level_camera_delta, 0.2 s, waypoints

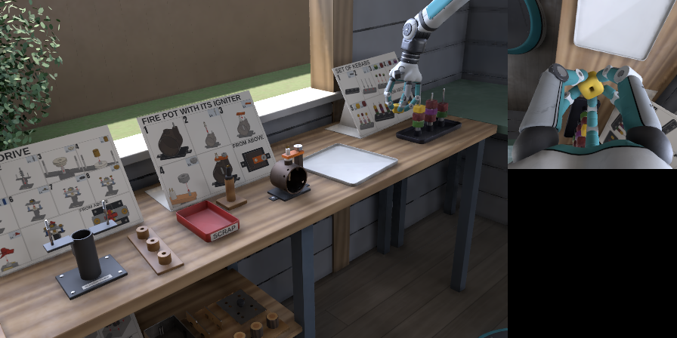R 463 476 1570, -19 98 -1, -3 0 100, 33, tips 0 -26 146, 23 -7 146, 14 20 147, -14 18 146, -24 -8 147. Base. Camera 665, -3 40 92, 100 7 0

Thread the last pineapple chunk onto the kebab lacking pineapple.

R580480580500532499485t500512495i486505493m490486492r507487493l516505492 B500500500
